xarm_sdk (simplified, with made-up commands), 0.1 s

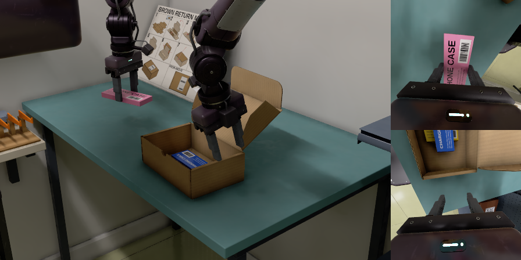R 416 -170 132, 25 0 -97, 97 -1 25, 54. L 411 318 122, 1 0 -100, -93 -36 -1, 57. Base. Camera -220 -1006 635, 50 77 -40, 83 -56 -2
right.set_servo_cartesian([416.4, -170.2, 132.1, 165.3, 0.1, 89.5])
right.set_gripper_position(415)
left.set_servo_cartesian([411.2, 318.1, 121.8, -179.7, 0.0, -68.7])
left.set_gripper_position(441)
base.move(0.0, 0.0, 0.0)

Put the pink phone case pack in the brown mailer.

right.set_servo_cartesian([416.1, -170.0, 132.3, 165.3, 0.2, 89.6])
left.set_servo_cartesian([413.9, 263.9, 121.9, -179.7, 0.0, -72.7])
left.set_gripper_position(422)
base.move(-0.1, 0.1, 0.0)
